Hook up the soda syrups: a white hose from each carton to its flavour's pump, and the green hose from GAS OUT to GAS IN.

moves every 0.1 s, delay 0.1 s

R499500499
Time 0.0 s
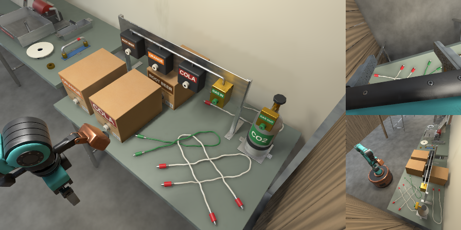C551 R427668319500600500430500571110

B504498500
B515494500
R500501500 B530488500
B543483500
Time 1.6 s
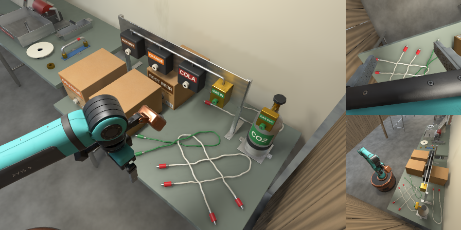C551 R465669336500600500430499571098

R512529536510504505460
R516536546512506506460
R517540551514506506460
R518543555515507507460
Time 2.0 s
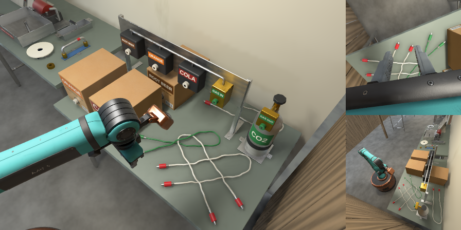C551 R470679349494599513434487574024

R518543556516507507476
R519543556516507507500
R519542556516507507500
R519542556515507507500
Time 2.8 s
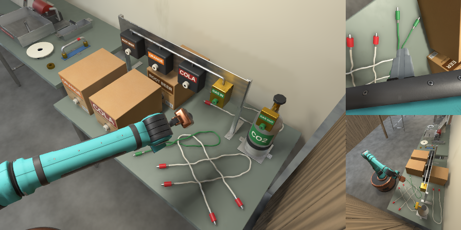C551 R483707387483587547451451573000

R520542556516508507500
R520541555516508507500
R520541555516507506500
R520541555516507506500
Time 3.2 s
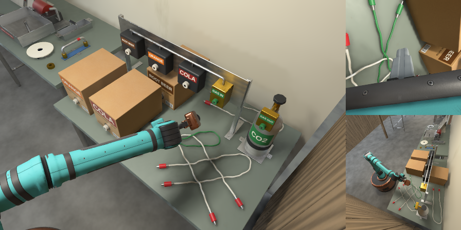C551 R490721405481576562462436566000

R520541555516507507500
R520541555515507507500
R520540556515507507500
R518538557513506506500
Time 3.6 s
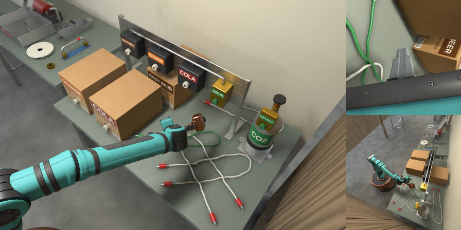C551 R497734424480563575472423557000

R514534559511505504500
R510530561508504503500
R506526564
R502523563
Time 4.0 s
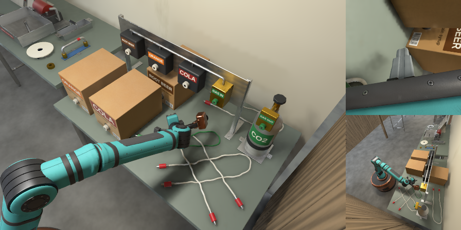C551 R501745443481554582478416550000

R498517558
R493511550
R491505539
R489502530
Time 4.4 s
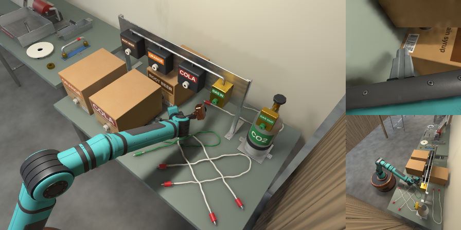C551 R500750461481554582479416550000

R493500518
hold
R498500502
hold
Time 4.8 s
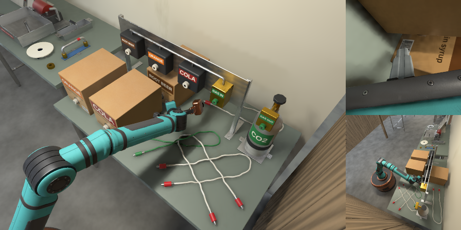C551 R498750466482553583479416550000

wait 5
R501500503
R503500508
R506501511
R507501512
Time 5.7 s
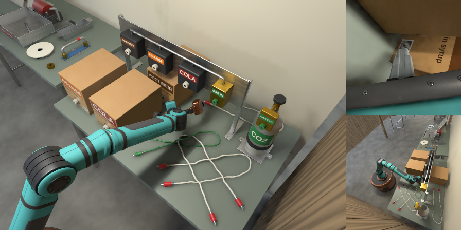C551 R499750467482553583479416550000

R509499509
R510499505
R513499503
R517499502
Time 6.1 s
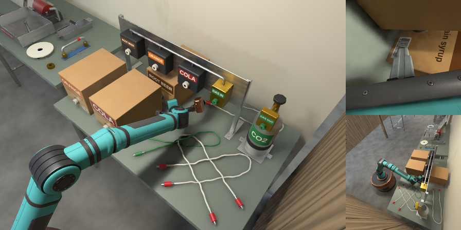C551 R500750470480554582478416550000

R521500501
R522500500
R521500500
R520500500
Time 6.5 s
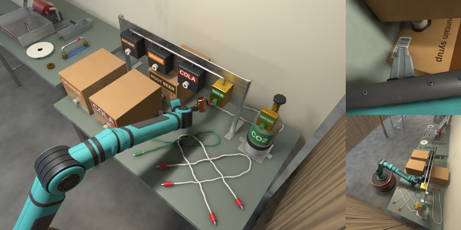C551 R505750469479554582478416550000

R519500500
R520500500
R520500500
R520500500
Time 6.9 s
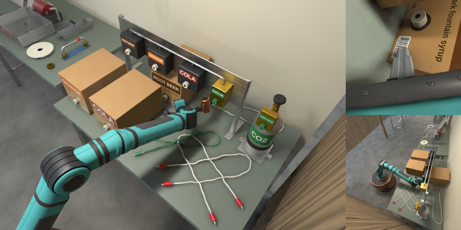C551 R510750469480554582478416550000

R519500500
R516500499
R506500493
R496500486501503499500
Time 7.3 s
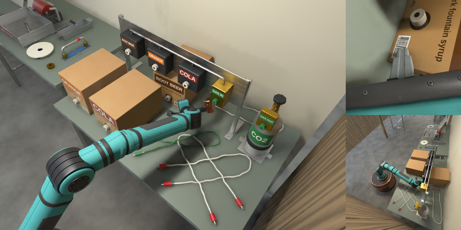C551 R514750469479554582478416549000

R484500480
R470498477
R464498479
R462499483500499500500
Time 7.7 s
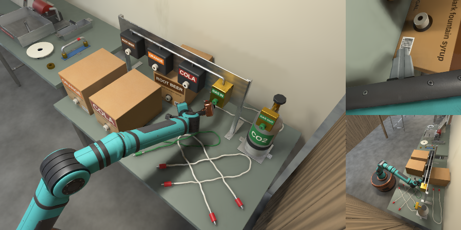C551 R509750462482553583478416549000

R461499489500498500500
R460499493500497500500
R465500496
R471499497500498500500
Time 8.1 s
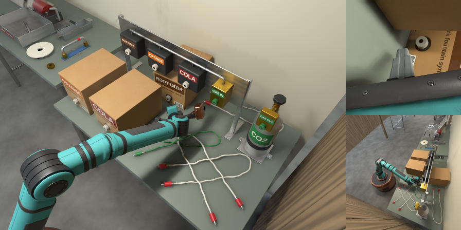C551 R496749459480553583478415548000

R483500498
hold
R497500500
hold
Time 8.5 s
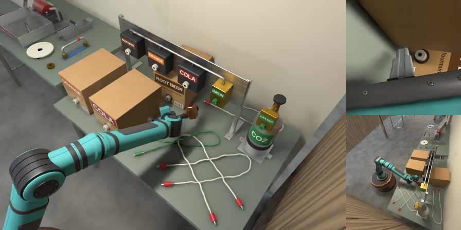C551 R491749458479553582477415548000

hold
hold
R495500502500501501500
R492500505
R488500508501502502500
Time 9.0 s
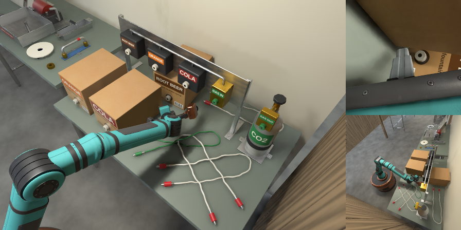C551 R489749459479553583478415548000

R488499508501502503500
R488500509502502503500
R489500509501502503500
R488500512501502503500
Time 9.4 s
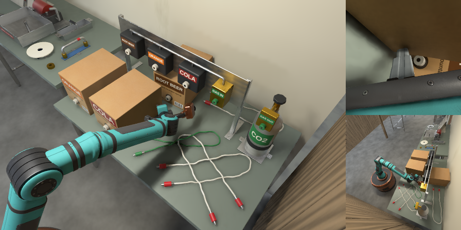C551 R487749461480551584482414548000

R487501516501502503500
R485501519502501503500
R484501522502501503500
R484501521
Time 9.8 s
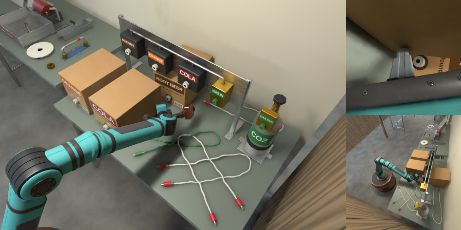C551 R485749464481549585486413547000

R484501519
R484501517
R484501517
R483501518
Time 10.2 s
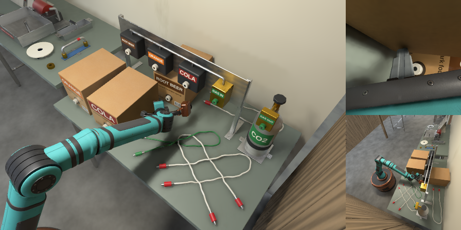C551 R482749469482549585487413547000

R485501515
R491501502500498498500
R501502486500499494540
R509502470499499490540
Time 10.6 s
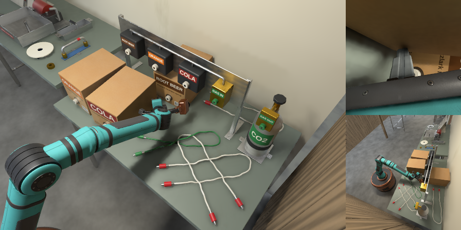C551 R480749471483550585485413548000

R516502458499499487540
R521500455498499485522
R521502459497500483500
R520503466495499481500
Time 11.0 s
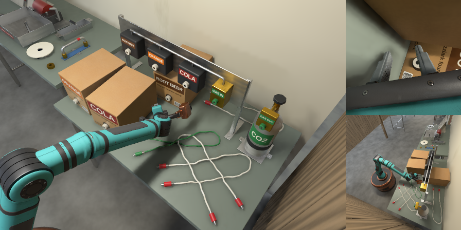C551 R486750457491553584471418549045

R518503473493499480500
R517504479492499479500
R515503482491499479500
R514503484491499478500
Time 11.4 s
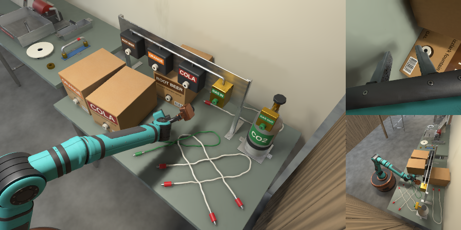C551 R492751449503561579452431554045

R514503485491499478500
R515503486491499478500
R515502485491499479500
R515502485491498479500
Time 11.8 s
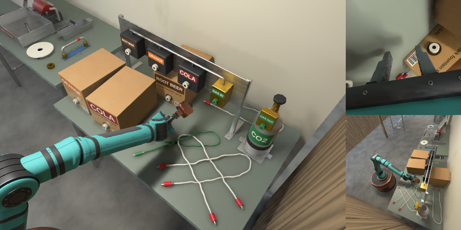C551 R498752444518566573436451560045

R515503485491498479500
R516503487491498478500
R517504489491499479500
R519505494492499482500
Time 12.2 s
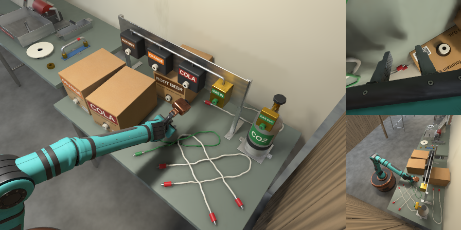C551 R503753440533567567426475562045

R521507499493499485500
R525509505494499487500
R527511509494498489500
R526511511494498491500
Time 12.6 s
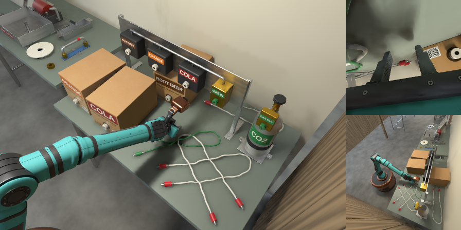C551 R511755440543566562422492562045

R522509510495499493500
R514507506497500495500
R507503503499500497500
hold
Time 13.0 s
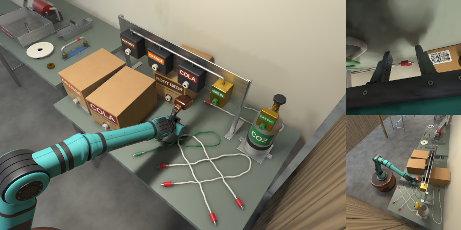C551 R517758443546566560421500561045

hold
hold
R507500507502499499500
R516500515503499498500
R523500522504498497500
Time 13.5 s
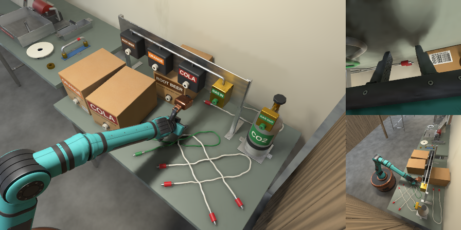C551 R518758444546565560421500561045

R526499524505498496500
R526499524505498496500
R526499524505498496500
R524500523504497497500
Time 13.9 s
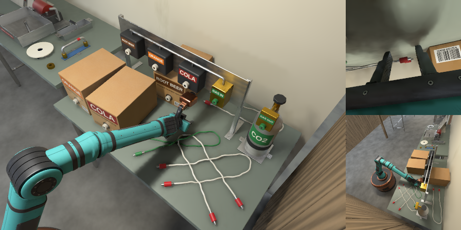C551 R527758452547560564419500559045

R522500521503497498500
R521500520502497499500
R521499519501497499500
R521500519501497500500
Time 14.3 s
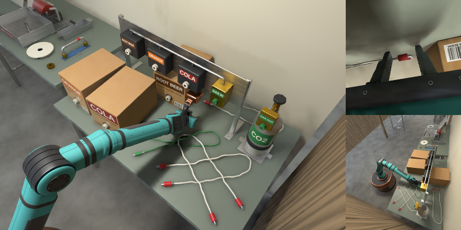C551 R534758460546557568417500556045

R520499518501497500500
R520500518501497500500
R520499518500496499500
R520500518500496499500
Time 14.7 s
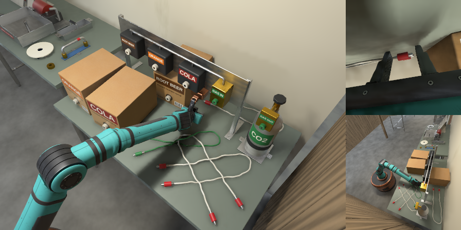C551 R541758466544557570415500553045

R519500518500496500500
R518500517500497500500
R516500515500497500500
R511500510
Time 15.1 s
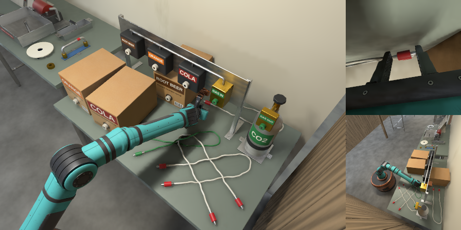C551 R548758472541557571413500550045

R505500505
hold
hold
hold
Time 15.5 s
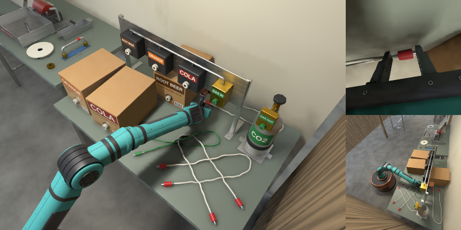C551 R550758474540557572413500549045

R502499505
R505499511501501500500
R507500515
R507501515500502500500
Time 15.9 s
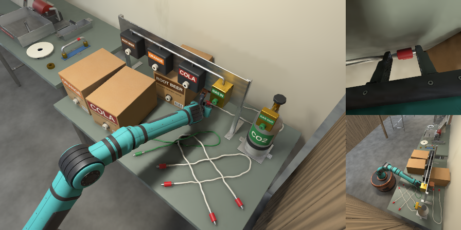C551 R552758477540557572413500549045

R505501510
hold
R501499501
R500499500501500500460
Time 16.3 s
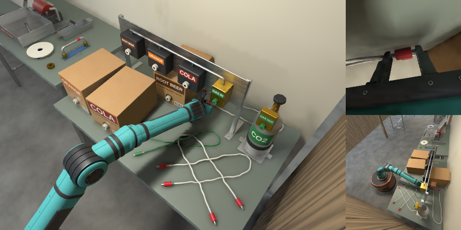C551 R553758479541557571414500550045

R500500500501500500460
R499500499500500500460
R499500499500500499490
R499500499500500499490
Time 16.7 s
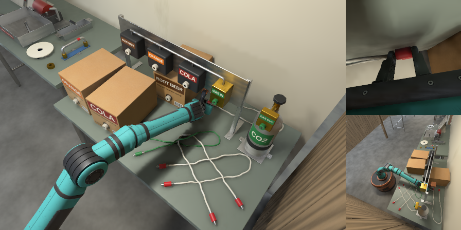C551 R553758479541557571414500550031

R499500500500500500490
hold
hold
hold
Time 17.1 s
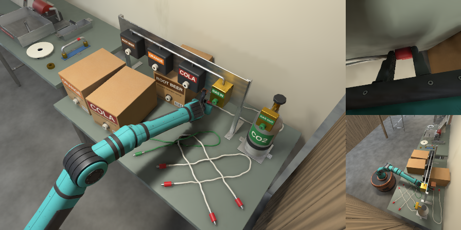C551 R553758479541557571414500550031

R500500499
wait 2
R491500491500501500500
R482500482500502500500
R474500474500503500500
R471500470500504500500
